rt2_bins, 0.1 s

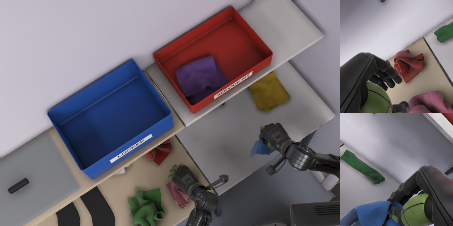R 423 -147 230, 31 -1 -95, 95 -2 31, 0, tips 15 37 124, 22 51 126, 4 50 125, -13 47 122, -27 49 109. L 493 166 141, 27 2 -96, -96 -8 -27, 33, tips 15 -23 124, 21 -71 125, 4 -71 125, -12 -71 122, -28 -73 109. Base. Camera 51 321 1932, 36 -13 -92, -55 -83 -10

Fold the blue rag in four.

0 124 130 119 128 132 128 255 128 128 128 128 128 128 128 128 128 128 128 128 128 128 128 128 128 128 128 128 128 168 128 128 128 128 128 128 128 128 128 128 128 128 128 128 128 128 128 128
